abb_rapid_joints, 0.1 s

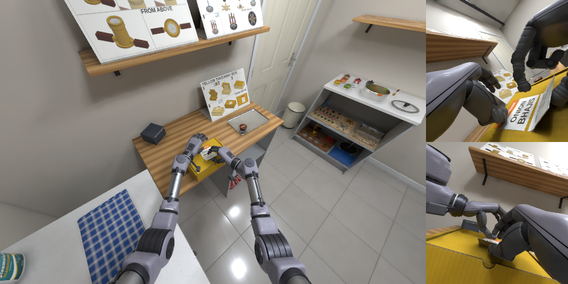R joints 35 -7 59 77 -47 -63, 692 12 104, 34 72 -61, 61 32 72, 21, tips 15 29 124, 22 65 125, 5 65 126, -11 40 66, -27 38 59. L joints 37 -8 56 67 -22 -74, 774 56 114, 69 -33 -64, -57 28 -77, 45, tips 16 -17 122, 23 -77 125, 5 -78 125, -14 -79 122, -35 -79 110. Torso joints 652. Base. Head 0 50. Camera 237 0 766, 64 0 -77, 0 -100 0
T_ROB_R: MoveAbsJ [34.5,-6.5,58.9,77.3,-47.2,-63.2], vmax, fine, tool0;
T_ROB_R: g_MoveTo 20.8;
T_ROB_R: Set_thumb [15.3,28.9,124.4];
T_ROB_R: Set_index [22.0,64.6,124.9];
T_ROB_R: Set_middle [5.0,64.9,125.5];
T_ROB_R: Set_ring [-11.3,40.0,65.6];
T_ROB_R: Set_little [-27.1,37.8,59.4];
T_ROB_L: MoveAbsJ [37.4,-8.1,56.1,67.1,-22.3,-73.5], vmax, fine, tool0;
T_ROB_L: g_MoveTo 45.2;
T_ROB_L: Set_thumb [15.8,-17.4,122.3];
T_ROB_L: Set_index [23.2,-77.3,125.4];
T_ROB_L: Set_middle [5.0,-78.0,125.4];
T_ROB_L: Set_ring [-13.6,-78.6,121.9];
T_ROB_L: Set_little [-34.7,-78.6,109.6];
Set_torso [652.0];
Set_base [0.0,0.0,0.0];
Set_head [0.1,50.0];

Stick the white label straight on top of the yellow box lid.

T_ROB_R: MoveAbsJ [34.3,-6.6,59.1,77.2,-47.2,-63.1], vmax, fine, tool0;
T_ROB_R: Set_thumb [15.4,28.4,123.9];
T_ROB_R: Set_index [22.4,64.6,124.9];
T_ROB_R: Set_middle [5.0,64.9,125.6];
T_ROB_R: Set_ring [-11.6,40.4,65.1];
T_ROB_R: Set_little [-27.1,37.8,59.5];
T_ROB_L: MoveAbsJ [37.1,-8.1,56.3,67.2,-22.4,-73.6], vmax, fine, tool0;
T_ROB_L: g_MoveTo 49.8;
T_ROB_L: Set_thumb [15.8,-13.2,123.1];
T_ROB_L: Set_index [23.3,-76.5,125.4];
T_ROB_L: Set_middle [5.0,-78.2,125.4];
T_ROB_L: Set_ring [-13.8,-78.5,121.9];
T_ROB_L: Set_little [-34.3,-78.5,109.6];
